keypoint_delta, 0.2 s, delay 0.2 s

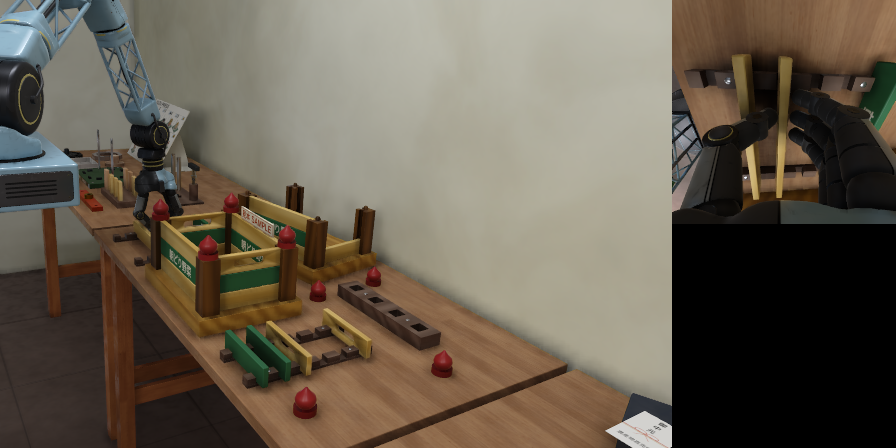R -488 598 1777, 7 100 5, 83 -9 56, 15, tips 0 -21 176, 30 18 178, 0 18 178, -30 19 178. Base. Camera 648, 2 30 95, 100 -7 0

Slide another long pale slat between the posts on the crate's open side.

R500500500513499509487501492t500503500i500493500m500496500r500493500 B500500500
